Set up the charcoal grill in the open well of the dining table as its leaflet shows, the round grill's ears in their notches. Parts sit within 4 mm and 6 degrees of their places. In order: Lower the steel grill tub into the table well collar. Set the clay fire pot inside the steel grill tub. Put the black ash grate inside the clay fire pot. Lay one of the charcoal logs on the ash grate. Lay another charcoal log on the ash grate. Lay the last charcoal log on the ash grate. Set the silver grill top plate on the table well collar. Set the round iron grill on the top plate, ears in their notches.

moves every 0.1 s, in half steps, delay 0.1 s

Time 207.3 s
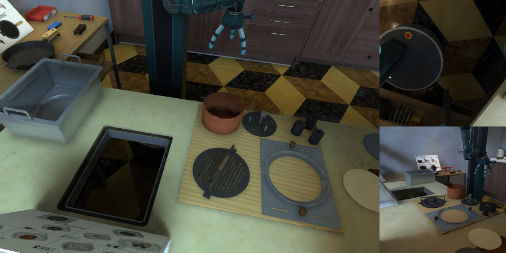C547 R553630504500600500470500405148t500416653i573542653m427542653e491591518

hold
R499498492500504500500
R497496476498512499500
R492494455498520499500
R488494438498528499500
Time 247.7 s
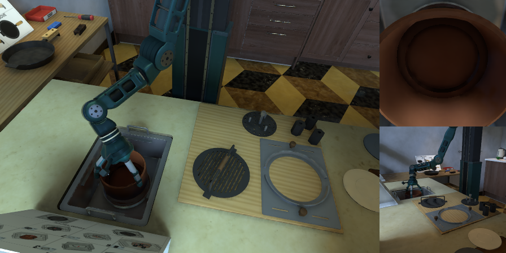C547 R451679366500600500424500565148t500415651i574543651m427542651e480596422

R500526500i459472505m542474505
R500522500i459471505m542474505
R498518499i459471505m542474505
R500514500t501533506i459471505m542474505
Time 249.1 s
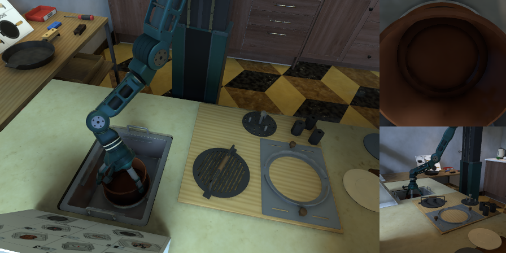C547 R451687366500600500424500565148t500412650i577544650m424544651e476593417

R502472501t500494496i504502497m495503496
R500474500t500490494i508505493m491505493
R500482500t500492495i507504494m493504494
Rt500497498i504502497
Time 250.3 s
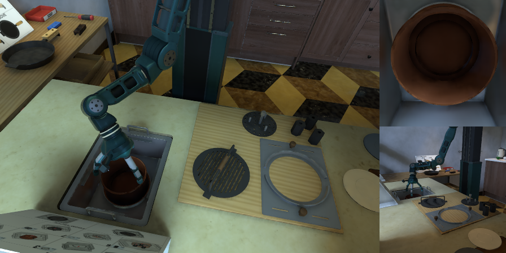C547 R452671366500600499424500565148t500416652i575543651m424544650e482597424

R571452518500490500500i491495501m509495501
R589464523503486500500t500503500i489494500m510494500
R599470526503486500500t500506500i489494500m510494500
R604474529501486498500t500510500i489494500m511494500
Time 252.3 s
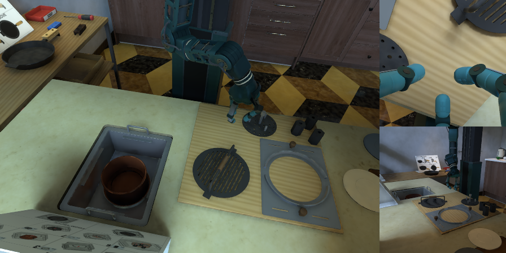C547 R553645405499600500402499520039t500467651i522513650m478513650e494601458

R596492551501484498500
R593492548501484498500
R585494545501486498500
R568496536501490498500
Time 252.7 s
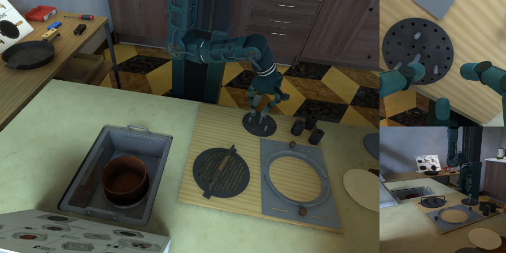C547 R573644415499600499400499508048t500467652i528516652m472516652e498603448

R546496525501494498500
R522496513
R507498505501498498500
hold
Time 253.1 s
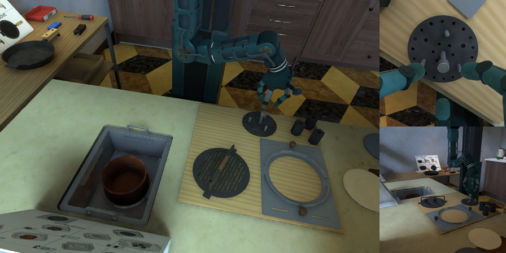C547 R582643420500600499400500504049t500467653i528516652m472516652e505603445

hold
R498516499t500503500i498499500m502499500
R498530499t500505500i496498500m504498500
R497540498t500505500m504498500
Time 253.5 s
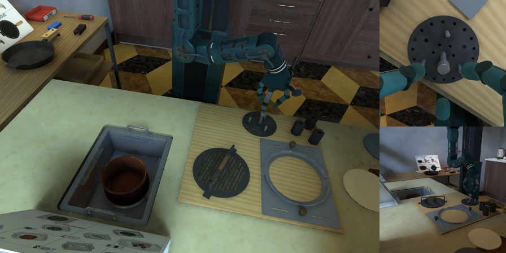C547 R581645420500600500400500504047t500469653i528516652m472516652e505603445

R497542498t500505500i496498500m504498500
R498538499t500505500i496498500m504498500
R500528500t500505500i496498500m504498500
R500516500t500505500i496498500m504497500
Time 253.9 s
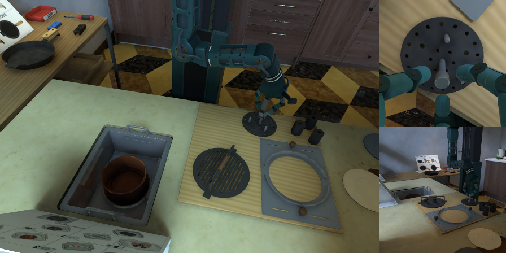C547 R581653420500600500400500504035t500476653i523513652m477513652e503603446

Rt500505500i496498500m504497500
Rt500505500i496498500m504497500
Rt500505500i496498500m504497500
Rt500505500i496498500m504497500
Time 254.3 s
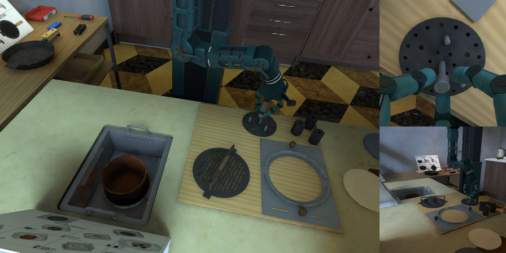C547 R581655420500600500400500504023t500482653i518511652m482510653e503603446

Rt500505500i496498500m505497500
Rt500500499i496498500m505497500
Rt500499499i496497500m501500500
Ri496497500
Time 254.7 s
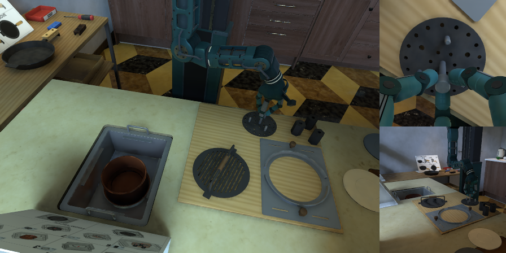C547 R581655420500600500400500504016t500484653i514508653m486508653e503603446

Rt500502499i499499499m503498498
Rt500512495i488493492m516491491
Rt500519490i479488485m524486484
R500498500t500520489i477487483m526485482
R494484498i477487484
R483468493500502500500t500520489
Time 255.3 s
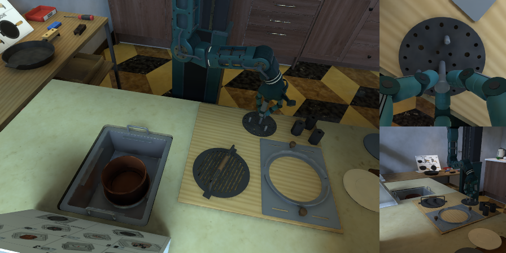C547 R581655420500600500400500504011t500485652i511507651m488507652e503603446

R463456484500504500500t500522487i474485481m528483479
R441454476500504500500t500525485i471483478m531482476
R421452469500508500500t500527483i469482475m533481473
R409454463500510500500i470482475
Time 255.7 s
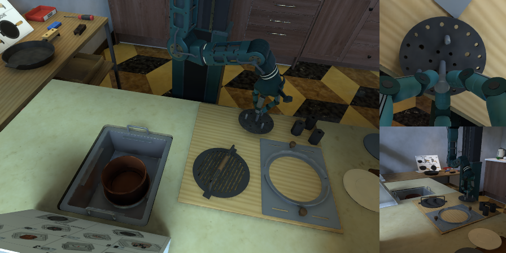C547 R574647416500600500400500506011t500485652i511506651m488507652e498603448

R404458459500512500500
R402462458499516502500
R401468460500520503500
R399476459500522503500
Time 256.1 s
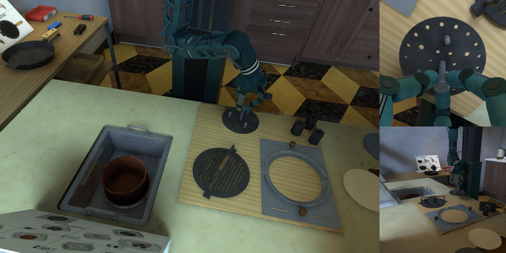C547 R554639408501600500401501516011t500486652i511506651m488507652e492601457

R396488456499522502500
R396498456499522502500
R396508456500524503500
R396514456500524503500
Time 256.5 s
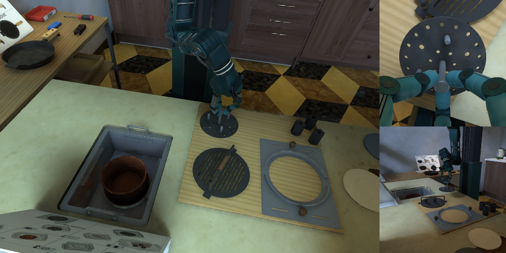C547 R532636399501600500405501531011t500486652i511506651m488507652e498600465

R397518455500520503500
R397518455499518502500
R396518456499514502500
R396518456500512503500i470482475m532480473
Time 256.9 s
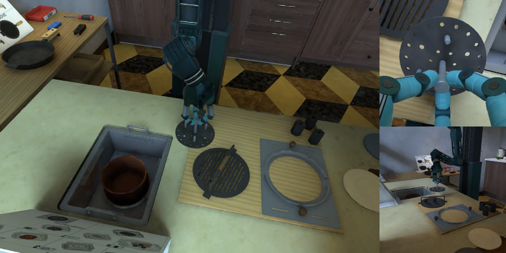C547 R510640390501600500411501546011t500486652i511506651m488507652e506601460

R396518456500510503500m532480473
R398518457500508503500i470482475m532480473
R398516457i470482475m532480473
R397516455499502502500i470482475m532480473
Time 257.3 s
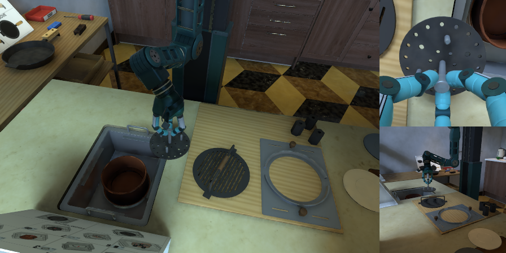C547 R488644381501600500415501552011t500486652i511506651m488507652e504603447

R397516455i470482475m532480473
R398516457i470482475m532480473
R403518461i470482475m532480473
R413522463500498503500i470482475m532480473
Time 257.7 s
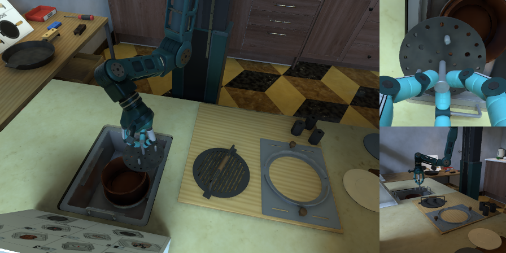C547 R466649372501600500415501553011t500486652i511506651m488507652e492601432

R435532474i470482475m532480473
R457540482i470482475m532479473
R479540492i470482475m532479473
R492532497i470482475m531479473
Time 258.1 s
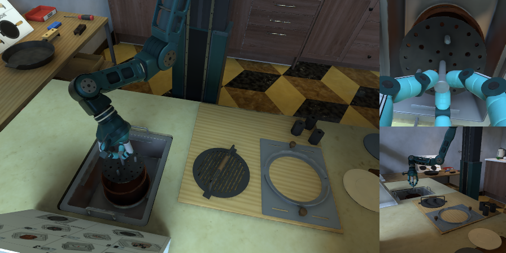C547 R451656366500600500415500552011t500486652i511506651m488507652e482597423

R500518500i470482475m531479473
Ri470482475m531479473
Ri470482475m531479473
Ri470482475m531479473
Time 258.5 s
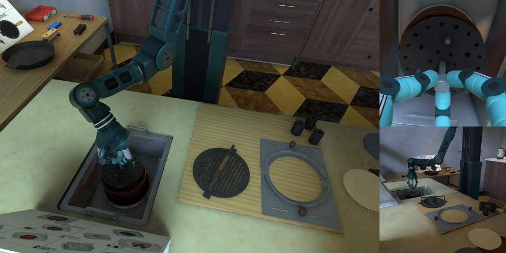C547 R450661366500600500415500552011t500486652i511506651m488507652e481596422

R502498501i470482475m531479473
R503512502i470482475m531479473
R505526503i470482475m531479473
R505532503i470482475m531479473
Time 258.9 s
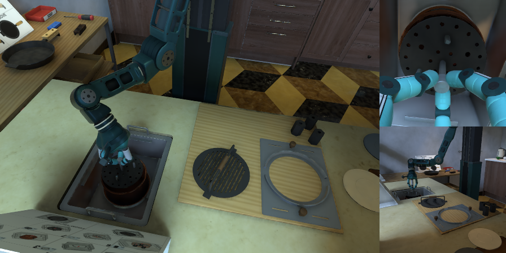C547 R450663366500600500415500552011t500486652i511506651m488507652e481596422

R502528501i470482475m531479473
R500530500i470482475m531479473
R500536500i470482475m531479473
R500548500i470482475m531479473
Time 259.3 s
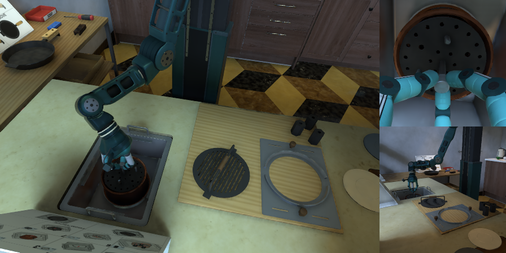C547 R451671366500600500415500552011t500486652i511506651m488507652e480596422

R500554500i470482475m531479473
R502548501i471482475m531479473
R500534500i471482475m531479473
R498524499i471482475m531479473
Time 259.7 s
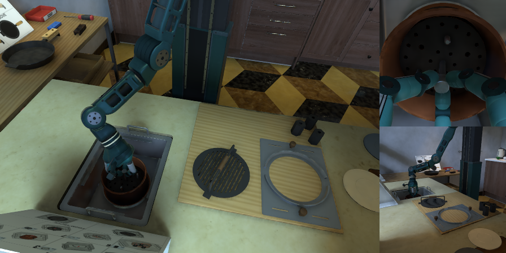C547 R451682366500600500415500552011t500486652i511506651m488507652e477594418

R498518499i471482475m531478473
R497508500i471482475m531478473
Ri471482475m531478473
R500498500i471482475m531478473
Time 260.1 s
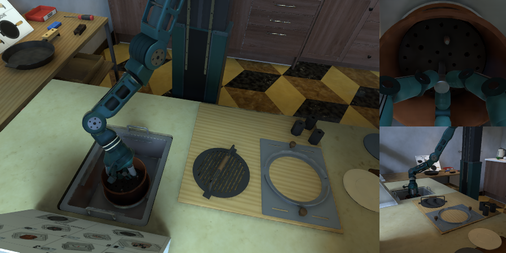C547 R451686366500600500415500552011t500486652i511506651m488507652e474592415

Ri471481475m531478473
Rt499527482i471481475m531478473
R500500500t500521488i477485483m524483482
Rt500507496i491495495m509494495
R500498500t500499500i501500500m499500500
R500496500t500499500
R500494500t500499500i501501500m499501500
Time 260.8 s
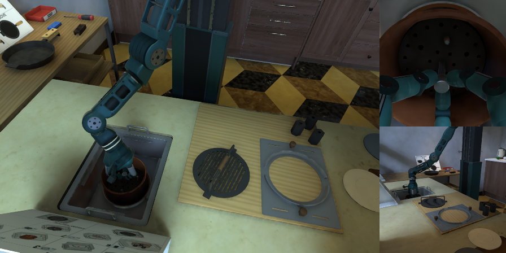C547 R451685366500600500415500552015t500484652i513507652m486508653e474591415

R500478500t500498499i501501499m499501499
R502456501t500495500i505503500m495503500
R503430502t500489500i511506500m489506499
R511416505500498500500t500485501i515508501m486508500
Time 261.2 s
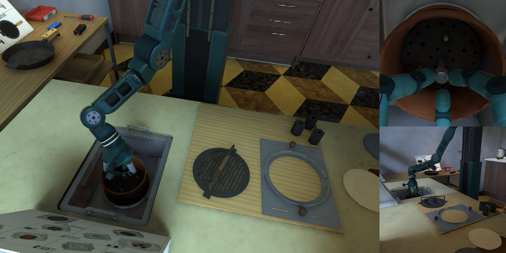C547 R451679366500600500415500552022t500479652i516509651m483510652e477594418

R530424509501494498500t500488500i513507501m488507500
R555444516501490498500t500493500
R579464524501484498500
R599474530500482500500
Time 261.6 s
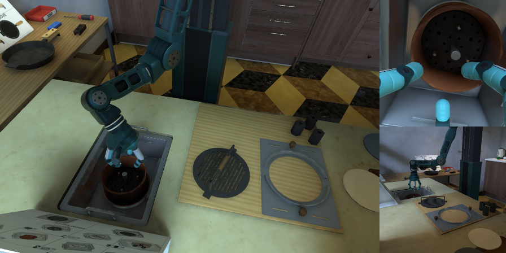C547 R459664368500600499412500548053t500465652i530517652m470517652e485598425

R607480532500480500500
R609482533501480498500
R609484533501480498500
R607484532501480498500
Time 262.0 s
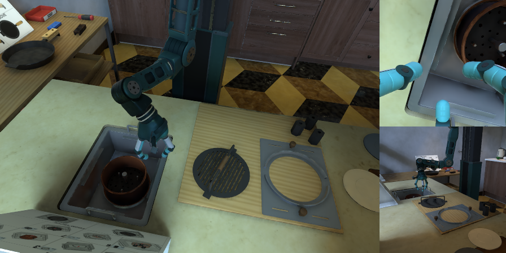C547 R481660375500600500406500535054t500465652i530517653m469518652e497602436

R607484532501480498500
R606482533501480498500
R606482533500480497500
R606482530500480497500
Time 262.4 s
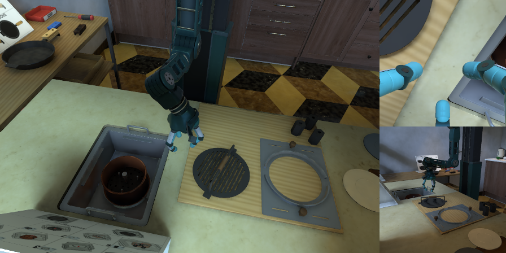C547 R504656382499600500402499520054t500465652i530517653m469518652e504603448

R606484530500480497500
R607484532501480498500
R607484532501480498500
R609482530500480497500
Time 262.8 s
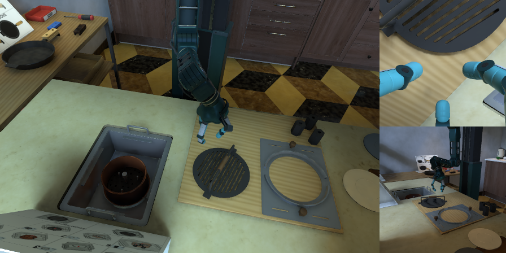C547 R527652389499600500400499505054t500465652i530517653m469518652e503602454

R609486530500480497500
R609488530500480497500
R609492530501480498500
R610496531501480498500
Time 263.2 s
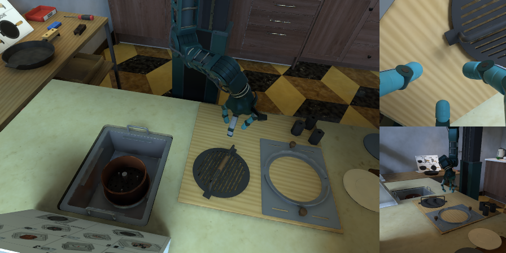C547 R550649395499600500400499490054t500465652i530517653m469518652e500603451

R610498531501480498500
R610498531501480496500
R611498529501480496500
R611498529501480498500
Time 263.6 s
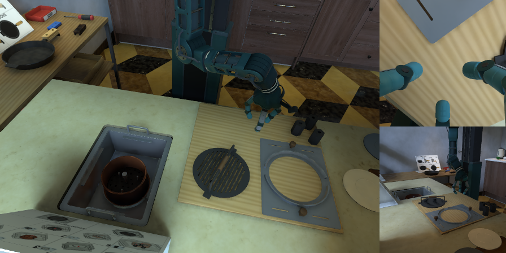C547 R573649402500600500403499475054t500465652i530517653m469518652e507603442

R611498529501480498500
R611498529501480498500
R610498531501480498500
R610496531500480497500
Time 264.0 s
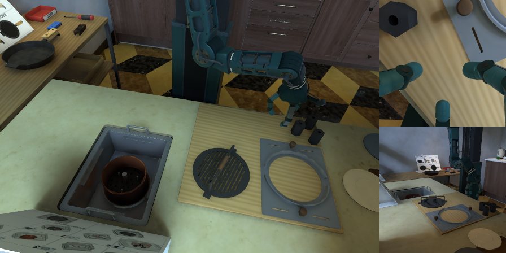C547 R597648409499600500408499461054t500465652i530517653m469518652e521600435

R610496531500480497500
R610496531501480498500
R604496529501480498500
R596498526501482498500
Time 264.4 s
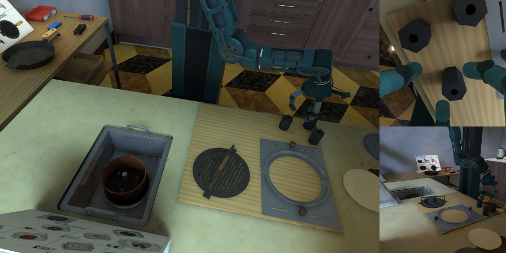C547 R620648416499600500415499448054t500465652i530517653m469518652e541593431

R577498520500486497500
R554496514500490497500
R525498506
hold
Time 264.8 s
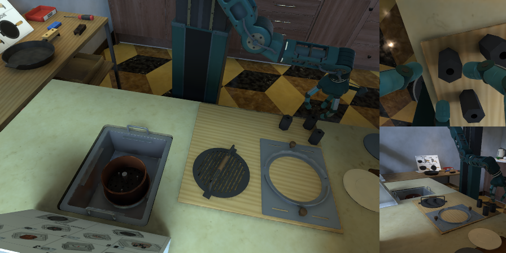C547 R634648420500600500420499440054t500465652i530517653m469518652e557582429

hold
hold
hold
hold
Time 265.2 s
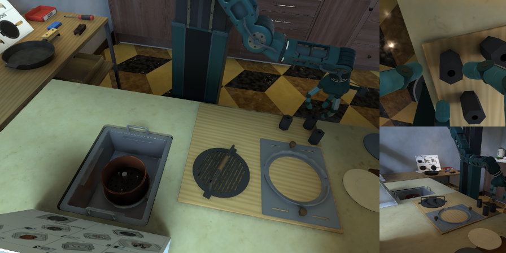C547 R635647420500600500420500440054t500465652i530517653m469518652e558581429

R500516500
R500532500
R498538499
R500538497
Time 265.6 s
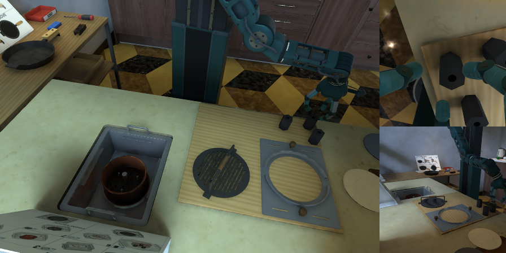C547 R634652420500600500420500440054t500465652i530517653m469518652e558580429

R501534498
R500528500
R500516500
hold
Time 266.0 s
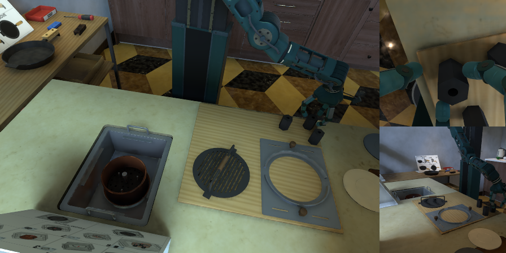C547 R634659420500600500420500440054t500465652i530517653m469518652e561578428

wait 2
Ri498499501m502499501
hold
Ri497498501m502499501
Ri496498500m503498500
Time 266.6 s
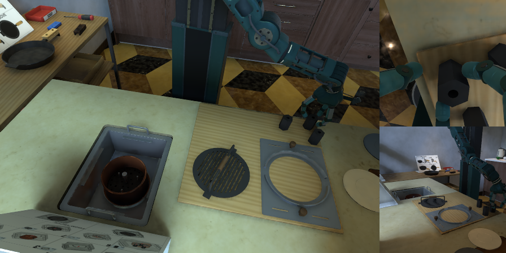C547 R635659420500600500420500440052t500465652i529517653m470517653e561577427

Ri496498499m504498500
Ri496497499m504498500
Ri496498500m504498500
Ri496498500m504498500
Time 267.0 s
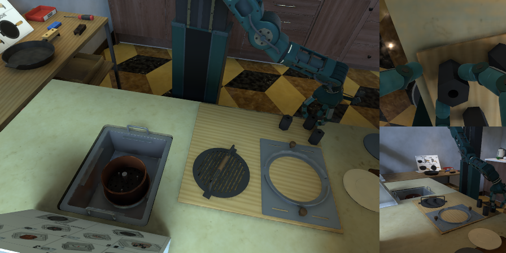C547 R634659420500600500420500440046t500465652i525514653m474515653e561577427

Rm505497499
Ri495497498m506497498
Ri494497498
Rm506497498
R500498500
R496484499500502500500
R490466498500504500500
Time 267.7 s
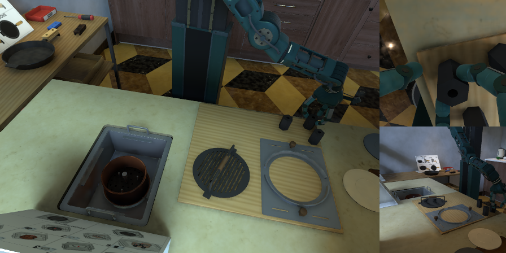C547 R634658420500600500420500440044t500465652i524514653m475514653e561577427

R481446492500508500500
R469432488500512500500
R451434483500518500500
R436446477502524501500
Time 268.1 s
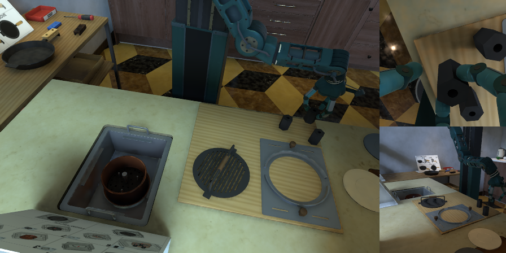C547 R629646418501600500416501446044t500465652i524514653m475514653e553585429

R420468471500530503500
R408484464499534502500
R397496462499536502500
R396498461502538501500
